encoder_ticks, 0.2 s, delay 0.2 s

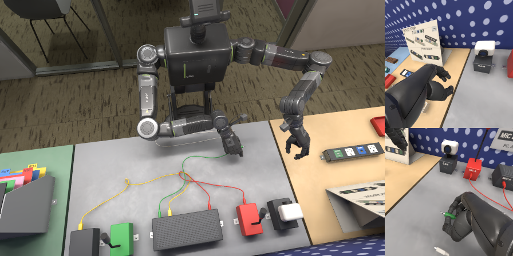R joints 77 8 -85 103 -141 71 -74, 432 167 879, -11 50 -86, 99 5 -10, 1, tips 19 35 106, 19 56 107, 7 45 62, -10 43 56, -22 42 50. L joints 102 67 -87 115 -121 86 -83, 517 334 1000, 19 -18 -96, -71 -71 0, 23, tips 17 -47 122, 21 -85 126, 3 -85 125, -9 -33 67, -19 -34 60. Torso joints 245. Base. Camera 768 -137 1851, -44 8 -90, 14 99 2
2925,2145,1080,3224,446,2861,1209,1,19,35,106,19,56,107,7,45,62,-10,43,56,-22,42,50,3211,2806,1060,3353,666,3029,1108,23,17,-47,122,21,-85,126,3,-85,125,-9,-33,67,-19,-34,60,245,0,0,2048

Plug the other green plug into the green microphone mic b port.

2912,2317,1156,3361,505,2933,1331,0,20,46,101,20,46,101,7,44,63,-11,43,56,-22,42,50,3210,2807,1060,3353,666,3028,1108,23,17,-47,122,21,-85,127,3,-86,125,-9,-33,67,-19,-34,61,245,0,0,2048
